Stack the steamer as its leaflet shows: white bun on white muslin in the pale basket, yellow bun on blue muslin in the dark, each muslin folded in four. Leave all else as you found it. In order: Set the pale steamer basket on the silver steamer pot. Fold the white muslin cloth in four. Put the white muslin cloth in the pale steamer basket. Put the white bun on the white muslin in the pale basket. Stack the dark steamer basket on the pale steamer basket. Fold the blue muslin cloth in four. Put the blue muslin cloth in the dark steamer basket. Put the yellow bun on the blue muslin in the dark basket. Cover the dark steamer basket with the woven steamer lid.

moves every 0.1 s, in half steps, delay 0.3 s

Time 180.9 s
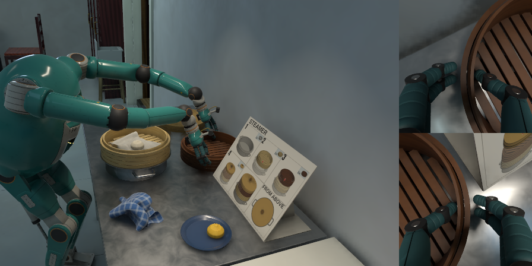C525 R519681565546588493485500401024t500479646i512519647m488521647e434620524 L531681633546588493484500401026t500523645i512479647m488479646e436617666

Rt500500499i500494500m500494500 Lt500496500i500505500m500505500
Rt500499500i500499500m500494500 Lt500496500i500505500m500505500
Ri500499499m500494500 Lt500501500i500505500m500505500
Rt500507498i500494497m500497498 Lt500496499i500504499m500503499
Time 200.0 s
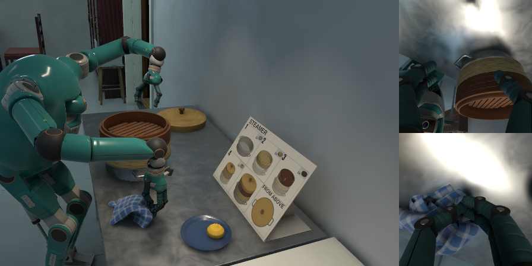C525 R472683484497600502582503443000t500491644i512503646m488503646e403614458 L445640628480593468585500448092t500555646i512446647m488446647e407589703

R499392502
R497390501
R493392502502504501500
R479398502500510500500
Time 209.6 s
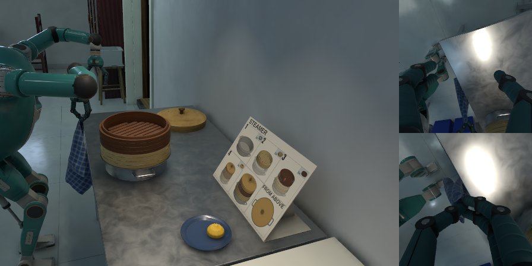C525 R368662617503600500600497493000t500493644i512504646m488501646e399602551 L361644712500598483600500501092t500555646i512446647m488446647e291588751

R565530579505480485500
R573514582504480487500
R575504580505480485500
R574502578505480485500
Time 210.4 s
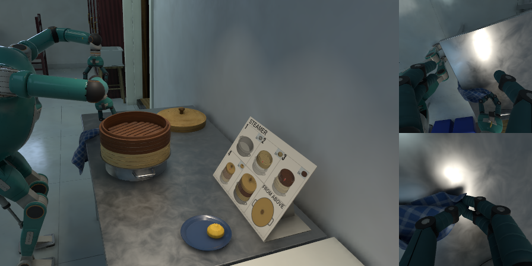C525 R395681653525596512594473522000t500493644i512504646m488501646e399612574 L361644712500598483600500501092t500555646i512446647m488446647e292588751

R574500578504480487500
R574502578504480487500
R580502573504482487500
R586500561504488487500
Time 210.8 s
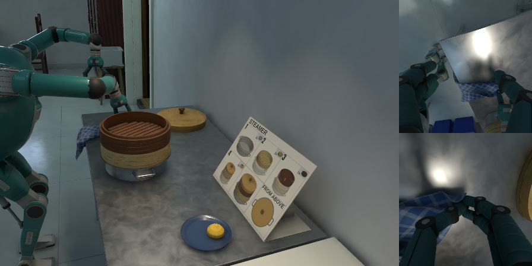C525 R412682671531593518587464534000t500493644i512504646m488501646e396613587 L361644712500598483600500501092t500555646i512446647m488446647e292588751

R589498518505502491500
R591500472506516495500 L501500498
R584500439507526498500 L505500485502496501500
R573500422506528500500 L513500466504492501500
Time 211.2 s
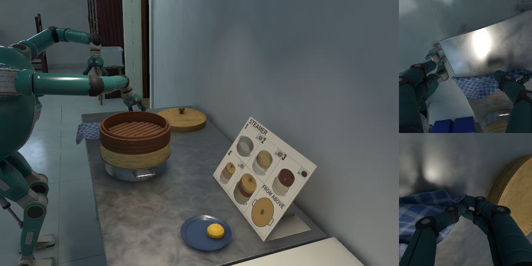C525 R430683687537590524578456544000t500493644i512504646m488501646e389616602 L361644712500598483600500501092t500555646i512446647m488446647e292588751

R563500415506528500500 L526500439508486502500
R552500416505526497500 L536500413510478501500e581496475
R544500421505522497500m500483490 L540500399512476502500e596492463
R538500426504520499500 L541498398512474502500e604494451
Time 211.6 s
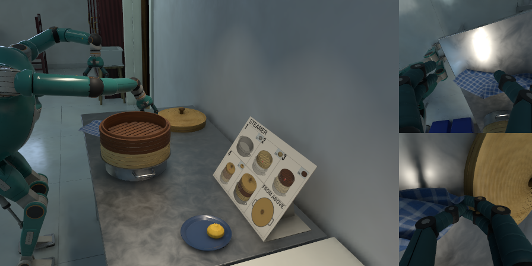C525 R448683676542588521584453529000t500493644i512504646m488500645e391616597 L362644708500599484600500505092t500555646i512446647m488446647e294588750

R534500433504518499500 L539498403512476502500e600490441
R529504440502516501500 L535502415512478502500
R525496453503512499500 L527498435508482501500
R516500469501508498500 L518500457504488501500
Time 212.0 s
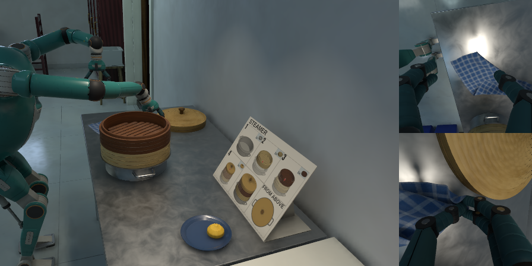C525 R459682658546587517587451512000t500493644i512503646m488500645e396615584 L370644688501600493598501522092t500555646i512446647m488446647e315587743

R507500485500504500500 L509500480
hold
L500500500
hold
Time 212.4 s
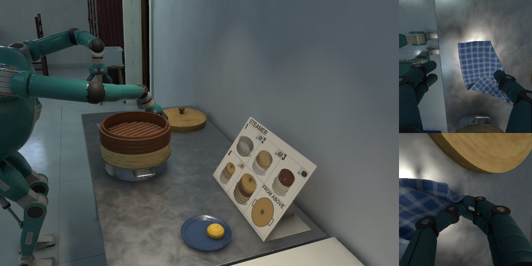C525 R464683648548586514587451503000t500493644i512503646m488500645e398615577 L376644673500600500594500535092t500555646i512446647m488446647e330586732

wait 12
Rt500519489i500484491m500487492
Rt500503496i500500497m500503498
Rt500484501i500519500m500520501
Rt500477502i500525501m500526502
Rt500475503i500524502m500527502
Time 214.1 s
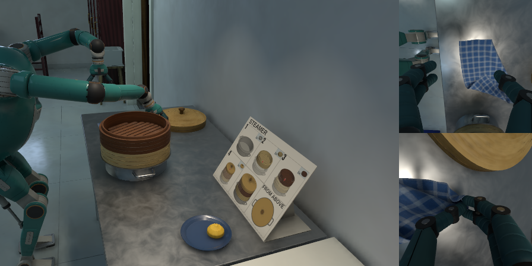C525 R464683647548587514587451503000t500493644i512504646m488501645e398615577 L377644672500600500594500535092t500555646i512446647m488446647e330586731

Rt500487501i500513500m500515500
Rt500496500m500506500
Ri500501500
hold
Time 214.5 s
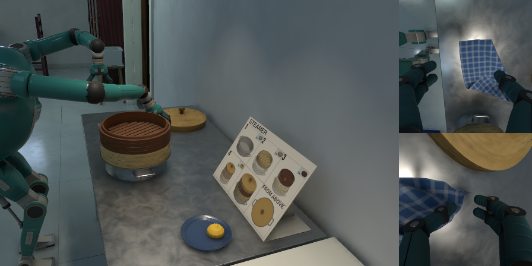C525 R464683647548587513587451503034t500474645i512525647m488524647e398615577 L377644672500600500594500535092t500555646i512446647m488446647e330586731

Rm500499500
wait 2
R500482500 L500482500t500490500i500507500m500508500
R497462501 L500464500t500486500i500511500m500512500
R485448502501504504500 L500462500500498500500i500511500m500512500
R461450503501508511500 L499476502i500511500m500512500
